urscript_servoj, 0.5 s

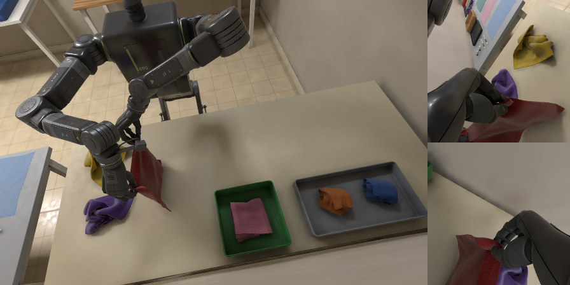R joints 92 25 -81 85 63 -88 67, 567 -90 252, -13 2 -99, 98 -15 -13, 1, tips 15 40 123, 19 58 125, 3 55 125, -12 50 122, -27 52 109. L joints 122 14 -114 117 76 -31 22, 367 -94 250, 35 1 -94, -3 100 0, 0, tips 16 -39 125, 21 -50 126, 2 -48 126, -13 -48 122, -28 -49 109. Torso joints 325. Base. Camera 824 210 910, -50 -2 -87, 14 99 -10
servoj([1.6062, 0.4300, -1.4212, 1.4837, 1.0944, -1.5356, 1.1725]) # right
rq_move(251) # right
set_thumb([0.015, 0.040, 0.123]) # right
set_index([0.019, 0.058, 0.125]) # right
set_middle([0.003, 0.055, 0.125]) # right
set_ring([-0.012, 0.050, 0.122]) # right
set_little([-0.027, 0.052, 0.109]) # right
servoj([2.1248, 0.2515, -1.9857, 2.0412, 1.3225, -0.5495, 0.3763]) # left
rq_move(255) # left
set_thumb([0.016, -0.039, 0.125]) # left
set_index([0.021, -0.050, 0.126]) # left
set_middle([0.002, -0.048, 0.126]) # left
set_ring([-0.013, -0.048, 0.122]) # left
set_little([-0.028, -0.049, 0.109]) # left
set_torso([0.325])
set_base([0.000, 0.000, 0.0000])

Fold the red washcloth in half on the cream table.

servoj([1.5478, 0.3539, -1.4504, 1.4770, 1.0297, -1.5170, 1.2547]) # right
rq_move(255) # right
set_thumb([0.019, 0.069, 0.109]) # right
set_index([0.020, 0.041, 0.118]) # right
set_middle([0.004, 0.047, 0.121]) # right
servoj([2.0425, 0.3481, -2.0327, 2.1432, 1.1131, -0.5610, 0.4666]) # left
set_thumb([0.020, -0.073, 0.108]) # left
set_index([0.019, -0.030, 0.116]) # left
set_middle([0.005, -0.039, 0.120]) # left
set_ring([-0.012, -0.047, 0.122]) # left
set_base([0.000, 0.000, -0.0001])
